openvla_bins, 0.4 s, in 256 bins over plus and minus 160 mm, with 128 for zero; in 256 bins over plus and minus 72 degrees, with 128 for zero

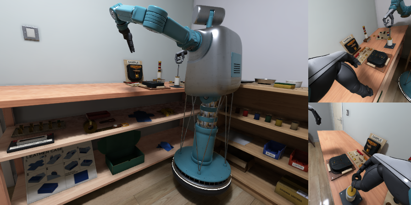R 231 -379 1310, -15 95 -26, -94 -6 32, 14, tips 15 26 124, 16 65 126, 7 44 63. L -140 -347 919, 29 91 28, 13 25 -96, 81, tips 15 1 124, 21 -95 126, 5 -95 125. Base. Camera 996, 5 -97 -24

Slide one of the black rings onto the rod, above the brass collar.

125 133 124 128 128 128 0 128 128 128 128 128 128 128 128 128 128 128 128 128 128 128 214 128 128 128 128 128 128 128 128 128 128 128 128
